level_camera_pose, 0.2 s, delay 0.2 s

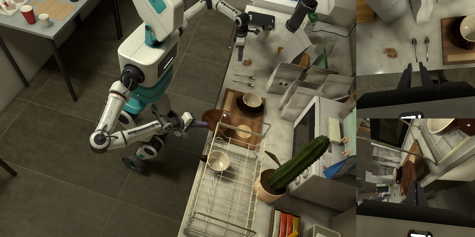R 210 1148 761, 80 50 34, -43 86 -26, 4. L 452 1090 1231, 20 98 -5, -25 0 -97, 24. Base. Camera 1238, 5 82 57, 100 -6 0
R552787440580550534457586474004 L613772558520598495475500403024 B500500500

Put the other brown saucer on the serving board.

R575789444586550513452586487000
